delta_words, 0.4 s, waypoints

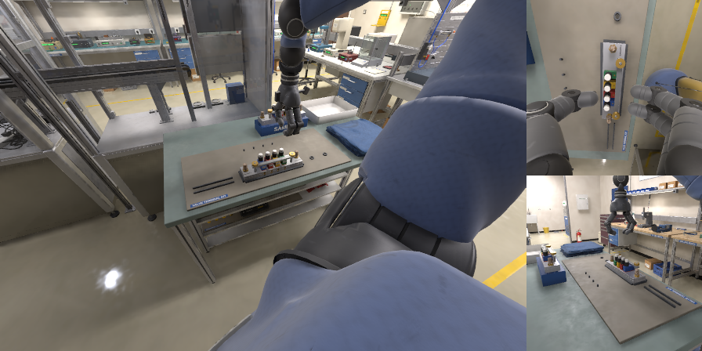R 87 373 651, 0 100 1, 37 1 -93, 47, tips 0 -36 159, 15 33 160, -15 33 160. Base. Head -48 44. Camera 586, 0 70 72, 100 0 0

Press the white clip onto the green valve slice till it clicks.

R up 24 away 2 tipaway 0 close 1t500501499i500500500m500500500 B500500500 E500500
